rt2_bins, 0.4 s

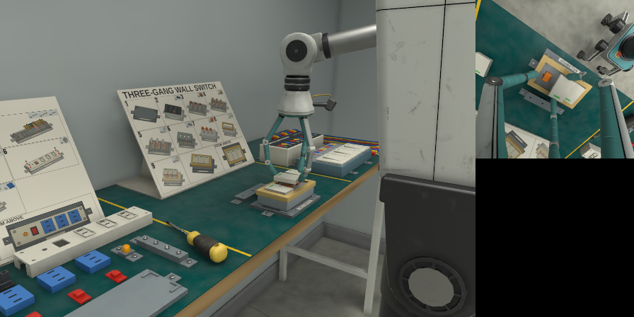R 387 -439 74, 0 0 -100, -6 100 0, 69, tips 0 -46 200, 30 19 200, -37 18 200. Base. Camera -28 353 359, 57 -77 -27, -80 -59 1

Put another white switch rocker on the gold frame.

0 128 128 126 127 128 124 177 128 128 128 128 128 128 128 128 128 128 128 128
